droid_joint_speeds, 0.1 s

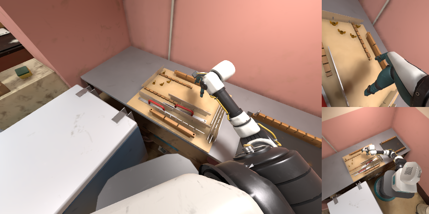R joints 8 46 117 30 -85 34, 463 -414 116, 0 1 -100, 96 -29 0, 96, tips 15 -12 123, 24 104 125, 6 106 125, -10 40 66, -22 39 60. Torso joints 358. Base. Head -19 53. Camera 75 -30 609, 55 -20 -81, -33 -94 1

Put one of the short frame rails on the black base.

[0.76, -0.74, -0.75, -0.84, -0.30, -0.21, 0.18, 0.000, 0.060, 0.000, 0.000, -0.070, 0.000, 0.000, -0.060, 0.000, 0.000, 0.000, 0.000, 0.000, 0.000, 0.000, 0.000, 0.000, 0.000, 0.00, 0.00, 0.00]
